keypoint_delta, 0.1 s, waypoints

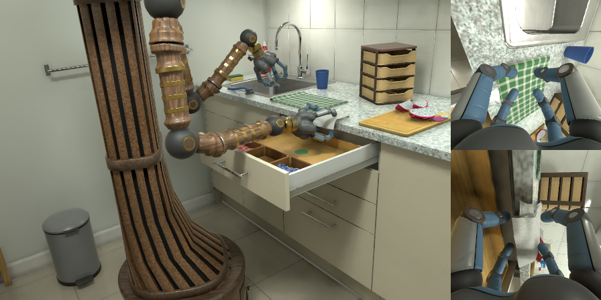R 386 514 1603, 83 17 53, 48 -70 -53, 92, tips 0 -57 178, 55 0 178, 0 55 178, -55 0 178. L 233 399 2003, 49 82 30, 12 -40 91, 55, tips 0 37 179, 37 0 179, 0 -38 179, -38 0 179. Base. Camera 1413, -3 35 93, 100 8 0

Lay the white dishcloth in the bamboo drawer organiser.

R499498500499504501504498496t500500500i499500500m500499500r501500500 L500500500500500499500499499t500500500i500500500m500500500r500500500 B500500499
